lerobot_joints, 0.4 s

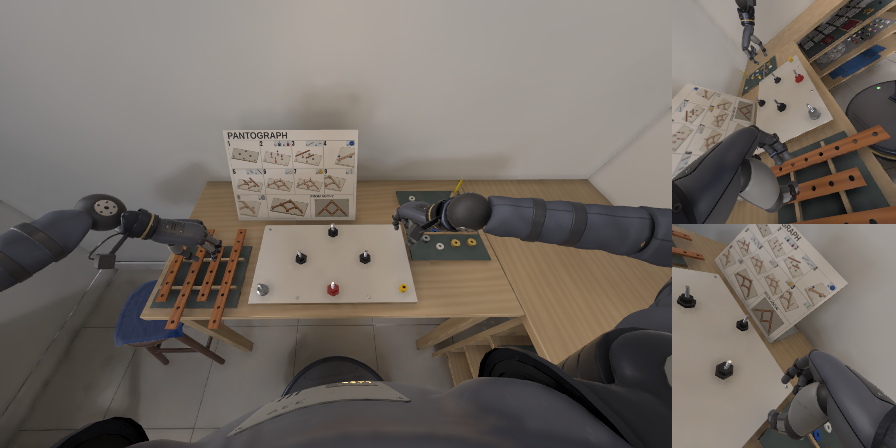R joints 76 74 -99 128 42 -49 54, 449 -249 126, 0 0 -100, 95 31 0, 25, tips 15 19 124, 15 75 125, 7 43 74, -10 40 66, -21 39 59. L joints 65 68 -81 96 115 -59 -71, 467 295 110, 1 0 -100, -9 100 0, 30, tips 15 -25 124, 24 -70 125, 6 -70 125, -10 -40 66, -21 -39 60. Torso joints 737. Base. Head -9 53. Camera 123 -11 640, 60 -9 -80, -15 -99 0
{"right_j1.pos": 75.8, "right_j2.pos": 73.7, "right_j3.pos": -98.9, "right_j4.pos": 128.4, "right_j5.pos": 42.2, "right_j6.pos": -49.1, "right_j7.pos": 54.3, "right_grip.pos": 26, "right_thumb_x.pos": 15.0, "right_thumb_y.pos": 18.6, "right_thumb_z.pos": 124.1, "right_index_x.pos": 15.2, "right_index_y.pos": 74.9, "right_index_z.pos": 125.1, "right_middle_x.pos": 6.6, "right_middle_y.pos": 43.2, "right_middle_z.pos": 74.5, "right_ring_x.pos": -10.2, "right_ring_y.pos": 40.0, "right_ring_z.pos": 65.7, "right_little_x.pos": -21.3, "right_little_y.pos": 38.8, "right_little_z.pos": 59.2, "left_j1.pos": 64.6, "left_j2.pos": 68.5, "left_j3.pos": -80.8, "left_j4.pos": 96.1, "left_j5.pos": 114.9, "left_j6.pos": -59.5, "left_j7.pos": -71.0, "left_grip.pos": 31, "left_thumb_x.pos": 15.2, "left_thumb_y.pos": -24.7, "left_thumb_z.pos": 123.9, "left_index_x.pos": 23.5, "left_index_y.pos": -69.6, "left_index_z.pos": 125.1, "left_middle_x.pos": 5.9, "left_middle_y.pos": -69.9, "left_middle_z.pos": 124.7, "left_ring_x.pos": -9.9, "left_ring_y.pos": -40.1, "left_ring_z.pos": 66.2, "left_little_x.pos": -21.4, "left_little_y.pos": -39.3, "left_little_z.pos": 59.9, "t1.pos": 737.0, "forward.pos": 0.0, "left.pos": 0.0, "turn_left.pos": 0.0, "pan.pos": -8.5, "tilt.pos": 52.7}

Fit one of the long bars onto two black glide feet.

{"right_j1.pos": 78.9, "right_j2.pos": 80.5, "right_j3.pos": -97.1, "right_j4.pos": 115.6, "right_j5.pos": 62.0, "right_j6.pos": -41.1, "right_j7.pos": 30.1, "right_grip.pos": 27, "right_thumb_x.pos": 15.1, "right_thumb_y.pos": 18.6, "right_thumb_z.pos": 124.2, "right_index_x.pos": 15.3, "right_index_y.pos": 75.0, "right_index_z.pos": 125.0, "right_middle_x.pos": 6.6, "right_middle_y.pos": 43.2, "right_middle_z.pos": 74.2, "right_ring_x.pos": -10.2, "right_ring_y.pos": 39.9, "right_ring_z.pos": 65.7, "right_little_x.pos": -21.6, "right_little_y.pos": 39.0, "right_little_z.pos": 58.6, "left_j1.pos": 62.6, "left_j2.pos": 62.3, "left_j3.pos": -81.4, "left_j4.pos": 94.2, "left_j5.pos": 113.6, "left_j6.pos": -63.0, "left_j7.pos": -78.6, "left_grip.pos": 32, "left_thumb_x.pos": 15.3, "left_thumb_y.pos": -23.3, "left_thumb_z.pos": 124.8, "left_index_x.pos": 23.5, "left_index_y.pos": -69.5, "left_index_z.pos": 125.1, "left_middle_x.pos": 5.9, "left_middle_y.pos": -69.7, "left_middle_z.pos": 125.7, "left_ring_x.pos": -10.1, "left_ring_y.pos": -40.4, "left_ring_z.pos": 66.8, "left_little_x.pos": -20.4, "left_little_y.pos": -39.3, "left_little_z.pos": 59.9, "t1.pos": 737.0, "forward.pos": 0.0, "left.pos": 0.0, "turn_left.pos": 0.0, "pan.pos": -8.5, "tilt.pos": 52.7}
